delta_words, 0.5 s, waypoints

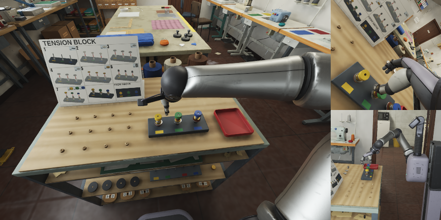R 1 342 335, 0 100 1, -12 -1 99, 43, tips 13 11 105, 20 67 106, 5 66 105, -8 34 56. Base. Head -7 47. Camera 471, 0 73 68, 100 0 0

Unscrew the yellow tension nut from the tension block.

R left 30 down 16 near 13 tipnear 1 cw 6 close 9t500504500i500496500m500497500r500501500 B500500500
